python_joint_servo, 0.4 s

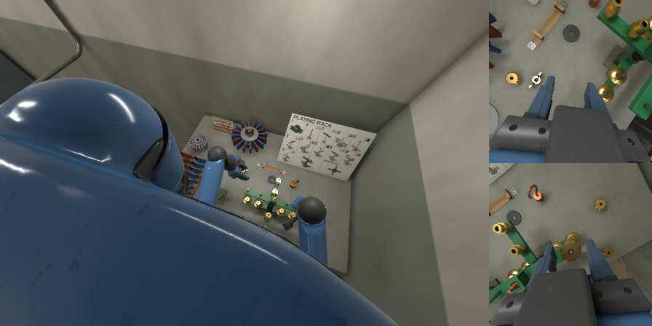R joints -38 -12 132 -15 -105 40, 356 -70 1062, 34 -5 -94, -13 -99 0, 50. L joints 24 -18 123 28 -95 -67, 374 231 1005, 33 -37 -87, -74 -67 0, 50. Torso joints 844. Base. Camera 84 36 1752, 39 27 -88, 56 -83 0
right.servo_j([-0.664, -0.211, 2.304, -0.259, -1.840, 0.697])
right.gripper.move(0.050)
left.servo_j([0.415, -0.310, 2.146, 0.491, -1.650, -1.162])
left.gripper.move(0.050)
torso.move(0.844)
base.move(0.000, 0.000, 0.000)

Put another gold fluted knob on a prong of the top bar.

right.servo_j([-0.560, -0.174, 2.367, -0.235, -1.912, 0.575])
left.servo_j([0.414, -0.311, 2.146, 0.490, -1.650, -1.161])
